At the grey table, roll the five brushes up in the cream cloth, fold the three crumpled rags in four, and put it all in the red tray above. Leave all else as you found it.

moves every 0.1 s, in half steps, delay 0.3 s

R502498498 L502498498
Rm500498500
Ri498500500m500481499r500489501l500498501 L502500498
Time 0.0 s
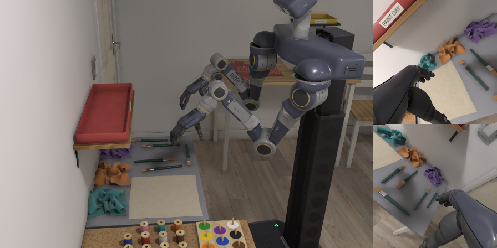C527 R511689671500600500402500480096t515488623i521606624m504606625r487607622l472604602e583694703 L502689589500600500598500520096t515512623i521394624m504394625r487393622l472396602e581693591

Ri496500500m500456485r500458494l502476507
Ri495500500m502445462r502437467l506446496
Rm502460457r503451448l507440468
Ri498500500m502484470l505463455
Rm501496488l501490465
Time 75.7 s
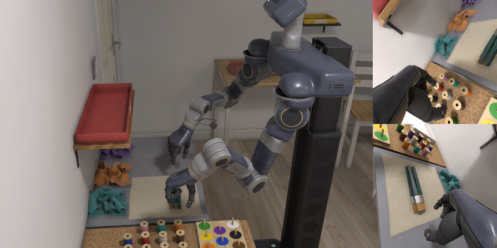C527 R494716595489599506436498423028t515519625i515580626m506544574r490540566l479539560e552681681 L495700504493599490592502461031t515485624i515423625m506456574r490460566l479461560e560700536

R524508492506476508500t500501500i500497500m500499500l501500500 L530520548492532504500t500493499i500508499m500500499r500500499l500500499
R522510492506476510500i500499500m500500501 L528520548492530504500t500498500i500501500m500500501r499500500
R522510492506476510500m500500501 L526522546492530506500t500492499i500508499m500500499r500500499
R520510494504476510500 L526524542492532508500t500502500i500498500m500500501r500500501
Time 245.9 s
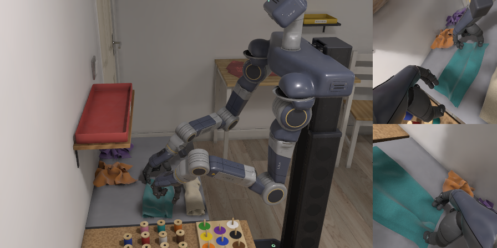C527 R472735585498600500401498483059t515512624i524585625m507585625r490540566l479539559e547696652 L483715530491600504586510450044t515483624i524423625m507423625r490460566l479461559e574704527

Rt501491500
R508504502t501491499i500504499m500505500
Ri499500500
R506502500i499500500m500502500
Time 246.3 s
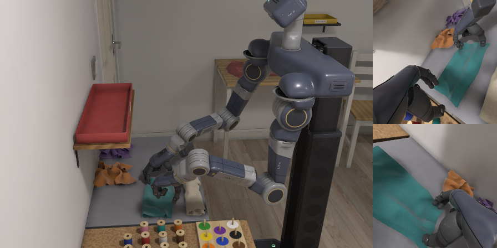C527 R473735585498600500401498484072t514504625i524591625m506590626r490540566l479539559e548696652 L483715530491600504586510450044t515483624i524423625m507423625r490460566l479461559e574704527

R506502500t500500501i500499500
R506502502t500503501m500499500
Rt500504500
Rt500505500i500498500
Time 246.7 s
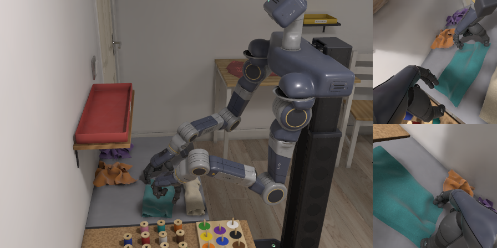C527 R474735586498600500401498483080t515497624i523593625m506593625r490540566l479539559e549697652 L483715530491600504586510450044t515483624i524423625m507423625r490460566l479461559e574704527

Rt500510501i500495501m500495500r500500498l500500498
Rt500511501i500493501m500494500r500500497
Rt500508500i500495500l501500498
R502498500t500504500i500499500m500499500 L504498496
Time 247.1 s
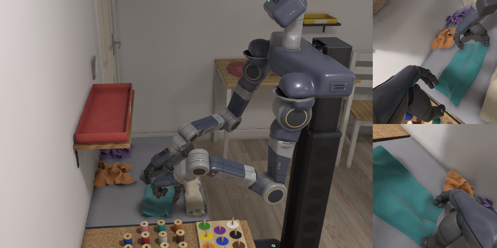C527 R474735586498600500401498483077t515500624i523592625m506593625r490540566l479539559e550697652 L483715530491600504586510450044t515483624i524423625m507423625r490460566l479461559e574704527

R502490500t500501500i500502500r500500501l500500501 L510494488500502500500
R502482498500498502500t500495500i500505500m500503500r500500502l500500502 L514490480500504500500
R502480498500494502500t500497500i500502500m500501501 L516490480500504500500
R502484498500488500500t500497500i500502500m500501501r500500502 L514490482500504500500
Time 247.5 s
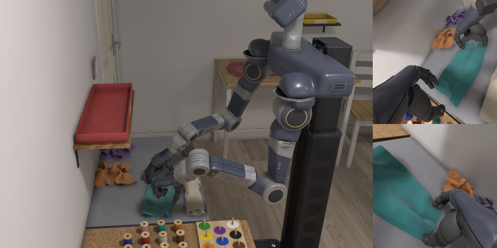C527 R474735586498600500401498483064t515508625i523585626m506588625r490540563l479539557e550697652 L483715530491600504586510450044t515483624i524423625m507423625r490460566l479461559e574704527

R502488498500480500500m500499500l500500501e490488518 L514490480
R500492496500472502500t500502500i500499500m500498499 L514490480500504500500
R500494496500468502500t500508500i500496500m500496499r500500498l500500499 L514492480
R502496496500464502500t500501500i500501500m500499500r499500500l501500500 L514492480500504498500
